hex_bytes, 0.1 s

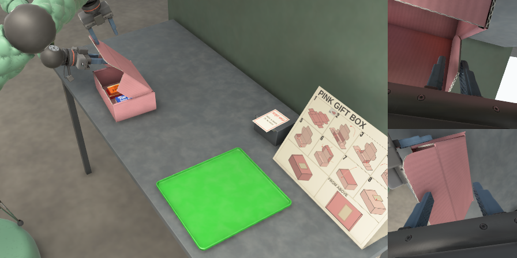R -337 799 1435, 23 97 12, 86 -26 45, 68. L -377 939 1496, 82 34 45, -49 3 87, 24. Base. Camera 1077, 0 66 75, 100 1 0

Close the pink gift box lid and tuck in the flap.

8008008008008008006118017FA744800800800C7C800800800
